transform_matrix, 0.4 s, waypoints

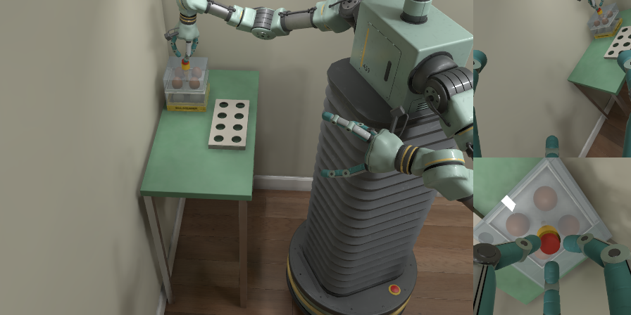R 510 -612 214, 14 -9 -99, -8 -99 8, 29, tips 0 -23 147, 19 11 147, -19 11 146. L 366 248 483, 51 -83 -21, -86 -48 -17, 142, tips 0 82 147, 71 -41 147, -71 -41 147. Base. Camera 836 913 1217, -23 -67 -71, -94 34 -1
right matrix: 0.987 -0.075 0.142 0.510 -0.063 -0.994 -0.088 -0.612 0.147 0.078 -0.986 0.214; gripper: 0.029; thumb: 0.000 -0.023 0.147; index: 0.019 0.011 0.147; middle: -0.019 0.011 0.146
left matrix: -0.036 -0.859 0.511 0.366 -0.267 -0.484 -0.833 0.248 0.963 -0.167 -0.212 0.483; gripper: 0.142; thumb: 0.000 0.082 0.147; index: 0.071 -0.041 0.147; middle: -0.071 -0.041 0.147
base: 0.000 0.000 0.000

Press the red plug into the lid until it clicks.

right matrix: 0.987 -0.075 0.141 0.510 -0.063 -0.994 -0.087 -0.612 0.147 0.077 -0.986 0.226; thumb: 0.000 -0.022 0.147; index: 0.019 0.012 0.147
left matrix: -0.037 -0.859 0.511 0.366 -0.267 -0.484 -0.833 0.248 0.963 -0.168 -0.211 0.483
